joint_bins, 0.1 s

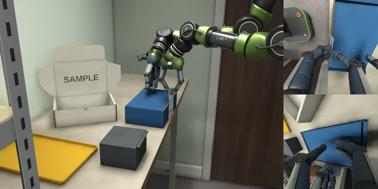R joints 12 22 66 64 -81 89, 643 -186 910, 17 38 -91, -30 -86 -41, 21, tips 0 -19 146, 12 19 146, -12 18 147. L joints -41 24 71 -22 -61 -147, 553 -140 911, 1 3 -100, 98 -22 0, 0, tips 0 10 145, 12 -7 147, -12 -7 147. Torso joints 731. Base. Camera 561 958 1279, 9 -94 -33, -100 -10 0

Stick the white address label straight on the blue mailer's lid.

128 129 124 128 129 125 42 128 128 128 128 128 128 128 128 128 128 128 128 128 128 128 0 128 127 127 128 130 127 128 129 127 128 128 128 128
